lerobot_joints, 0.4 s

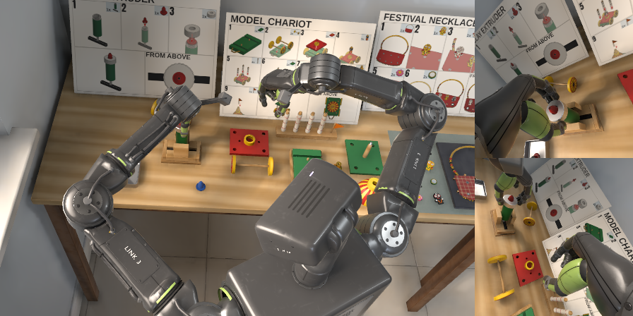R joints 116 53 -79 111 -90 88 -134, 448 -185 201, 0 1 -100, 97 26 0, 17, tips 15 25 124, 15 69 125, 6 44 74, -9 40 66, -21 39 59. L joints 109 22 -89 89 77 -76 56, 550 18 128, -1 -1 -100, -97 23 0, 41, tips 15 -18 124, 24 -74 125, 7 -74 125, -10 -41 62, -21 -39 57. Torso joints 222. Base. Camera -202 369 1132, 48 -35 -81, -49 -87 9
{"right_j1.pos": 115.9, "right_j2.pos": 53.2, "right_j3.pos": -78.6, "right_j4.pos": 111.3, "right_j5.pos": -89.6, "right_j6.pos": 87.5, "right_j7.pos": -134.3, "right_grip.pos": 17, "right_thumb_x.pos": 15.0, "right_thumb_y.pos": 24.6, "right_thumb_z.pos": 124.3, "right_index_x.pos": 15.5, "right_index_y.pos": 69.2, "right_index_z.pos": 125.1, "right_middle_x.pos": 6.4, "right_middle_y.pos": 43.6, "right_middle_z.pos": 74.0, "right_ring_x.pos": -9.5, "right_ring_y.pos": 40.3, "right_ring_z.pos": 66.2, "right_little_x.pos": -21.2, "right_little_y.pos": 39.3, "right_little_z.pos": 59.3, "left_j1.pos": 108.8, "left_j2.pos": 22.2, "left_j3.pos": -89.3, "left_j4.pos": 88.8, "left_j5.pos": 77.5, "left_j6.pos": -76.2, "left_j7.pos": 56.5, "left_grip.pos": 43, "left_thumb_x.pos": 15.0, "left_thumb_y.pos": -18.3, "left_thumb_z.pos": 124.1, "left_index_x.pos": 24.0, "left_index_y.pos": -74.5, "left_index_z.pos": 125.2, "left_middle_x.pos": 6.9, "left_middle_y.pos": -74.0, "left_middle_z.pos": 124.6, "left_ring_x.pos": -9.6, "left_ring_y.pos": -41.3, "left_ring_z.pos": 61.7, "left_little_x.pos": -21.4, "left_little_y.pos": -39.3, "left_little_z.pos": 56.6, "t1.pos": 221.8, "forward.pos": 0.0, "left.pos": 0.0, "turn_left.pos": 0.0}

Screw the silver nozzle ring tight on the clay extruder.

{"right_j1.pos": 115.8, "right_j2.pos": 53.2, "right_j3.pos": -78.6, "right_j4.pos": 111.4, "right_j5.pos": -89.7, "right_j6.pos": 87.5, "right_j7.pos": -134.3, "right_grip.pos": 17, "right_thumb_x.pos": 15.0, "right_thumb_y.pos": 24.2, "right_thumb_z.pos": 124.3, "right_index_x.pos": 15.4, "right_index_y.pos": 68.9, "right_index_z.pos": 125.1, "right_middle_x.pos": 6.3, "right_middle_y.pos": 43.2, "right_middle_z.pos": 73.5, "right_ring_x.pos": -9.5, "right_ring_y.pos": 40.5, "right_ring_z.pos": 65.8, "right_little_x.pos": -21.1, "right_little_y.pos": 39.4, "right_little_z.pos": 59.3, "left_j1.pos": 112.4, "left_j2.pos": 8.0, "left_j3.pos": -94.6, "left_j4.pos": 77.6, "left_j5.pos": 75.8, "left_j6.pos": -99.5, "left_j7.pos": 97.2, "left_grip.pos": 42, "left_thumb_x.pos": 15.0, "left_thumb_y.pos": -19.5, "left_thumb_z.pos": 124.1, "left_index_x.pos": 24.0, "left_index_y.pos": -75.1, "left_index_z.pos": 125.2, "left_middle_x.pos": 6.9, "left_middle_y.pos": -73.4, "left_middle_z.pos": 124.5, "left_ring_x.pos": -9.6, "left_ring_y.pos": -41.3, "left_ring_z.pos": 63.6, "left_little_x.pos": -20.8, "left_little_y.pos": -39.3, "left_little_z.pos": 57.4, "t1.pos": 222.4, "forward.pos": -0.2, "left.pos": -0.1, "turn_left.pos": 0.0}
